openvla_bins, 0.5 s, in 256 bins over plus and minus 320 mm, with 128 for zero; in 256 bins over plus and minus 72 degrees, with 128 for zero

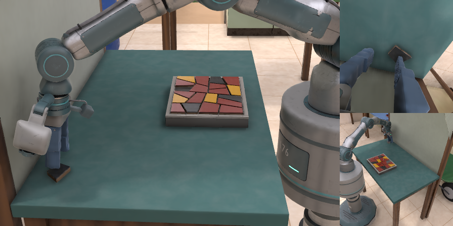R -268 112 1063, -11 90 42, -8 42 -91, 55. Base. Camera 604, -2 -89 -45

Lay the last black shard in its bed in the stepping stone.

128 131 129 128 128 128 155 128 128 128
